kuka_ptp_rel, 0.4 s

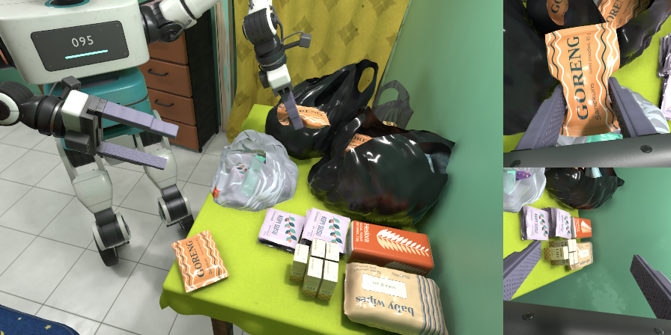R joints 111 36 -111 105 -88 11 -56, 550 62 306, 43 82 -38, 47 16 87, 120. L joints -34 127 30 106 93 -77 -79, 478 436 217, 19 37 -91, 89 -46 0, 54. Torso joints 268. Camera 1024 -28 674, -63 38 -67, 50 87 2

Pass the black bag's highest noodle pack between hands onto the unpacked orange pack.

R: PTP_REL {A1 -0.02, A2 -0.03, A3 -0.10, A4 0.01, A5 -0.22, A6 -0.10, A7 0.18}
L: PTP_REL {A1 1.76, A2 1.57, A3 1.55, A4 9.18, A5 -10.76, A6 2.95, A7 -5.25}
L: GRIP(53.3)
